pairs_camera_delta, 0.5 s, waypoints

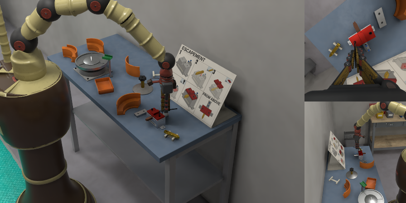R 69 38 2154, 0 82 58, -14 -57 81, 4. Base. Camera 1380, -1 -82 -58

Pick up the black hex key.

position x=-6 y=-7 z=+12 rotation rx=+0.1 ry=-24.0 rz=-17.0 grip=-4 | base forward=+0 left=+1 turn_left=+0.0
